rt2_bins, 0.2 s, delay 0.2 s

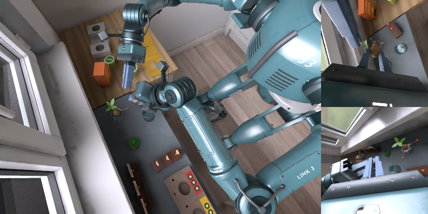R 535 -116 239, 45 71 -54, 34 -70 -63, 7. L 521 -72 199, 50 -45 -74, -65 37 -66, 27. Base. Camera 520 186 717, -11 -37 -92, -94 35 -2

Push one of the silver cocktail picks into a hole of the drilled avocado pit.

0 128 129 125 128 128 128 255 128 128 128 128 128 128 255 128 128 128
